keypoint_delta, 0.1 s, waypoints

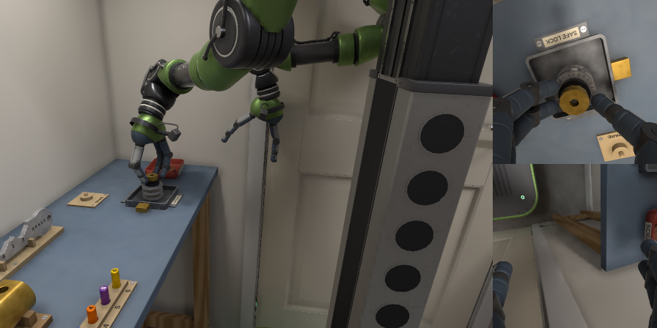R 23 273 851, -34 94 3, -93 -35 9, 126, tips 0 -75 146, 12 74 147, -12 74 147. L -221 317 729, 0 100 1, -47 1 -88, 33, tips 0 26 145, 12 -24 147, -12 -24 147. Base. Camera 385, 2 36 93, 100 -4 0

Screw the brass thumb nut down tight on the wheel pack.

R500500499i500500500m500500500 L501498501546499490457500505t500499500i500500500m500501500 B501499500
